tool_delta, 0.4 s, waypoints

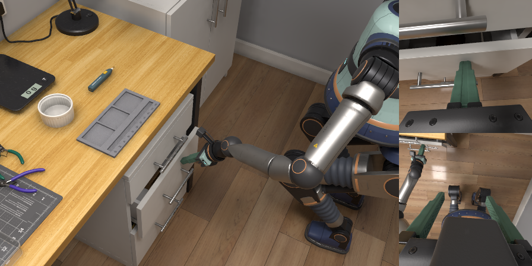R 263 618 1172, 0 100 0, 45 0 89, 80. L 27 1188 943, -62 72 31, 45 1 89, 0. Camera 1309, 5 74 67, 100 -7 0

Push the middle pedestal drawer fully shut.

R500500500 L522499520500501500501
